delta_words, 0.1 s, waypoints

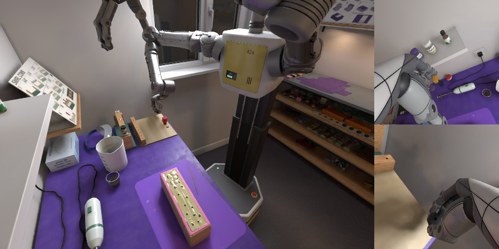R -214 635 1067, 0 100 0, -77 0 64, 20, tips 16 32 134, 26 68 135, 7 68 135, -11 44 64. L -150 81 493, 0 100 0, 74 0 67, 104, tips 9 10 133, 25 -112 135, 6 -113 135, -11 -113 131. Base. Camera 687, -1 58 82, 100 1 0

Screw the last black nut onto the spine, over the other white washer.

R left 15 up 38 near 8 tipaway 0 close 15t500512497i498494499m500495498r500501497 L away 1 tipaway 0 B500500500
